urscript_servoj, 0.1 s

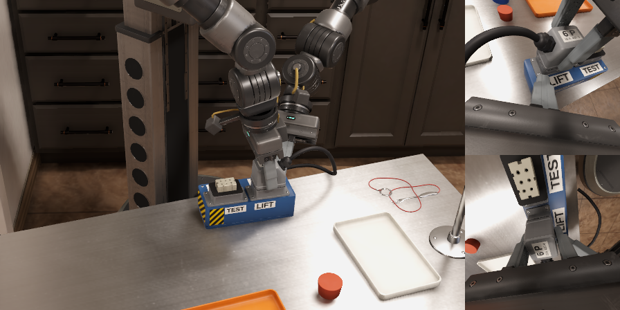R joints -54 132 23 114 -36 5 96, 477 -393 95, 12 12 -99, -76 65 -2, 42. L joints 78 -21 -110 68 -20 -19 -80, 475 -338 70, 27 -75 -61, -94 -34 0, 0. Torso joints 715. Camera 1021 -1336 927, -45 67 -59, 82 57 3
servoj([-0.9464, 2.3105, 0.3977, 1.9911, -0.6317, 0.0892, 1.6815]) # right
rq_move(157) # right
servoj([1.3669, -0.3691, -1.9237, 1.1932, -0.3419, -0.3272, -1.4026]) # left
rq_move(255) # left
set_torso([0.715])

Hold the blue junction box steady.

servoj([-0.9278, 2.3041, 0.3973, 1.9716, -0.6398, 0.1349, 1.6776]) # right
rq_move(180) # right
servoj([1.3501, -0.3907, -1.9404, 1.1428, -0.3714, -0.2987, -1.4038]) # left
